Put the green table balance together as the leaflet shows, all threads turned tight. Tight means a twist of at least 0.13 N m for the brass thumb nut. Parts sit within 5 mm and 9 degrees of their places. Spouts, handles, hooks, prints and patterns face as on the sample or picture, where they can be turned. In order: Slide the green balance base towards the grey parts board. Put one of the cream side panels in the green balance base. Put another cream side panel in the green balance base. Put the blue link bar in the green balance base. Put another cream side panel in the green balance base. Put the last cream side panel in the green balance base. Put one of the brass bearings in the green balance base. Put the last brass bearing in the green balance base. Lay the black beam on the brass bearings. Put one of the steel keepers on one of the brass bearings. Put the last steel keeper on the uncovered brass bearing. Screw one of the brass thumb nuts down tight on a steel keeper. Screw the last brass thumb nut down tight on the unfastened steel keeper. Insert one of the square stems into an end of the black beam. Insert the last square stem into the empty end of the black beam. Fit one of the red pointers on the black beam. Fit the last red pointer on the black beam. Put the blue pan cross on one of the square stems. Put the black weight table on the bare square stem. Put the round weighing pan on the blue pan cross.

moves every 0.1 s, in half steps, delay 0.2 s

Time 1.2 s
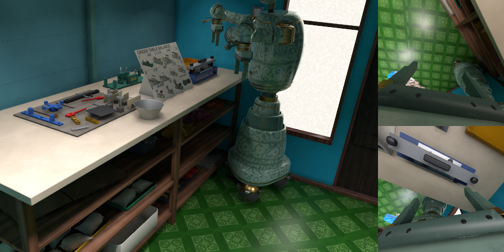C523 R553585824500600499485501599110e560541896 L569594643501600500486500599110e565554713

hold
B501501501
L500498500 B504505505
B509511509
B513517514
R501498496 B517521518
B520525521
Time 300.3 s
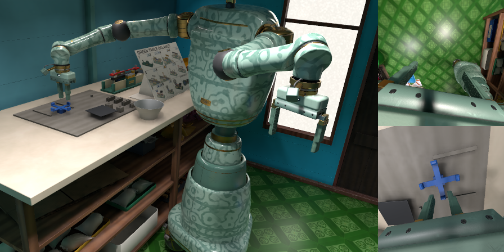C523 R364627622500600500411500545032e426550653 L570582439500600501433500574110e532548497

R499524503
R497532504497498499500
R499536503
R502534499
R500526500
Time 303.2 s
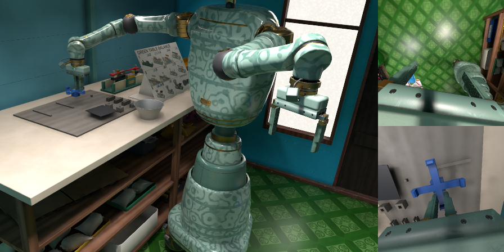C523 R375625651500600498410501544015e435545684 L570582439500600501433500574110e532548497

R545466612
R546468611502502499500
R547466613e567488560
R546466611499502498500e567488551
R546466611499502498500e569490545
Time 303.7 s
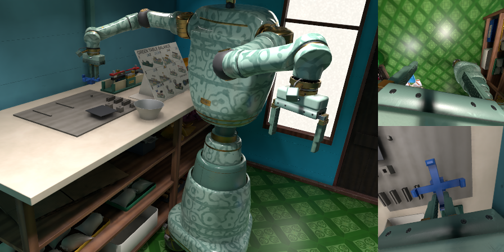C523 R387617680500600499411500546015e451539704 L570582439500600501433500574110e532548497

R545468612
R544472610500502500500
R542478602
R535488585503502501500
R528498567
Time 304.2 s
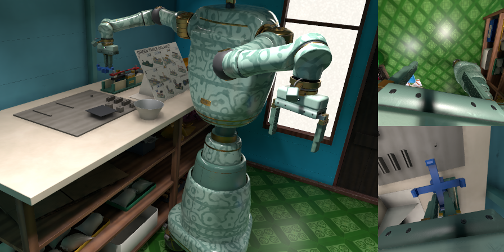C523 R397610706500600499412501547015e468536716 L570582439500600501433500574110e532548497

R517504541
R510506520e509510504
R504504507e504512503
Re503504501
hold
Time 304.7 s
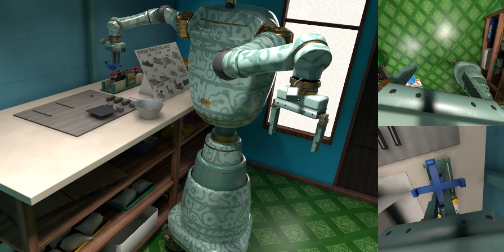C523 R404609724500600500412500548015e474535718 L570582439500600501433500574110e532548497

hold
hold
hold
R500500500498500501500
R500504500496500502500
R500508500496498502500
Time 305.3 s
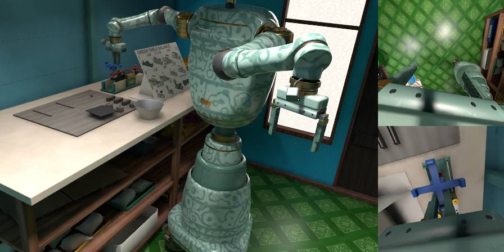C523 R405610724500600500412500548015e474535718 L570582439500600501433500574110e532548497

R500510500
R500510500498500501500
R502508499
R502508499
R500510500
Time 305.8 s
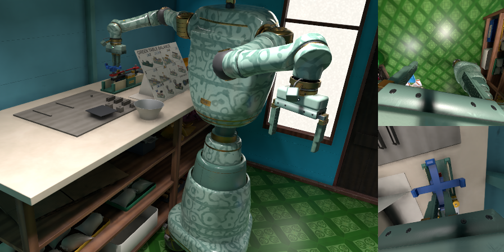C523 R404612724499600498412500547015e474536718 L570582439500600501433500574110e532548497

R500510500
R502508499
R502508499
R500508500500500500510
R500506500
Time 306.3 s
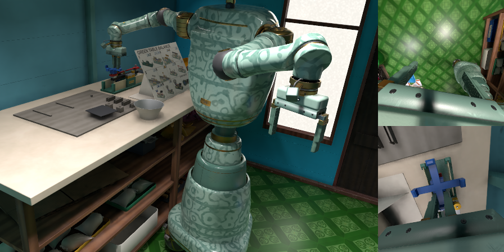C523 R404615724499600498412500547015e473537718 L570582439500600501433500574110e532548497

hold
hold
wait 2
R500490500
R500482500
R503470501
